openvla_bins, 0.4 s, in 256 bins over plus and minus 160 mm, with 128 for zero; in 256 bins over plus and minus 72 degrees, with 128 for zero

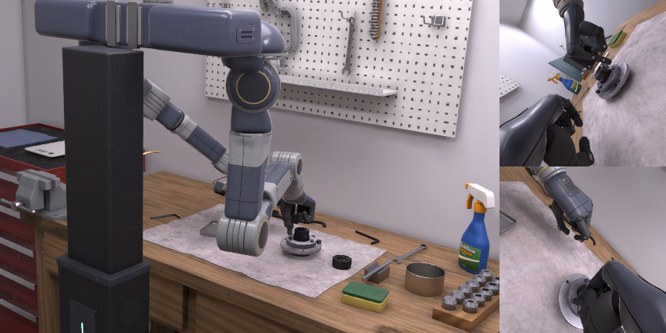R 110 171 1728, -5 97 25, 41 -21 89, 0, tips 21 44 80, 18 46 124, 6 43 74, -10 40 66, -22 39 60. L 97 143 1890, 48 85 22, -69 21 70, 8, tips 17 -31 106, 18 -64 107, 7 -44 74, -10 -40 66, -21 -39 59. Base. Camera 677, 4 -97 -26

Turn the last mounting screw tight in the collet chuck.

130 129 128 132 55 108 0 128 128 128 128 128 128 128 128 128 128 128 128 128 128 128 128 128 128 128 128 128 22 128 128 128 128 128 128 128 128 128 128 128 128 128 128 128 128 128 128
